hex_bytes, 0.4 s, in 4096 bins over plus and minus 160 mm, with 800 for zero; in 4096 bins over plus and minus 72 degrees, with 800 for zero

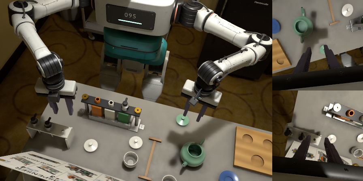R -229 918 565, 1 100 0, 100 -1 -8, 46. L 266 928 566, 0 100 0, -90 0 43, 42. Base. Camera 1110, 4 81 59, 100 -5 0

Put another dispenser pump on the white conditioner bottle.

70C4EA9307FA807621A44800800800800800800AB3800800800
